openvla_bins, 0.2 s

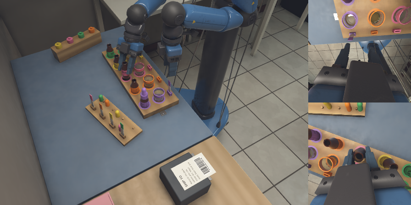R -120 -138 1038, -25 87 42, -86 -40 33, 32. L 59 -132 946, 0 63 77, -24 -75 62, 51. Base. Camera 792, 0 -63 -77

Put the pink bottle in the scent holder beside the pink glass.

127 130 131 128 127 126 65 128 128 128 128 128 128 139 128 128 128
